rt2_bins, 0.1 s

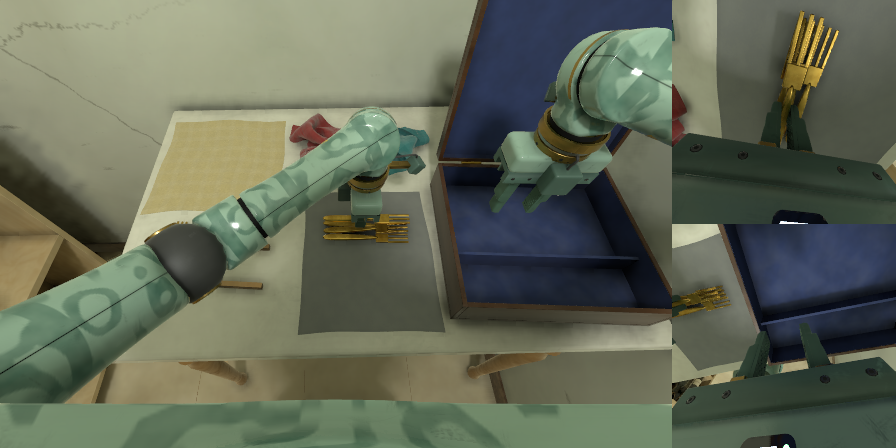R 418 -268 169, 0 0 -100, -1 -100 0, 40. L 476 -47 37, 1 1 -100, -100 -2 -1, 9. Base. Head 0 58. Camera 133 -1 566, 53 0 -85, 0 -100 0

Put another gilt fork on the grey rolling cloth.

0 128 128 128 128 128 128 162 128 128 125 128 128 128 238 128 128 128 128 128
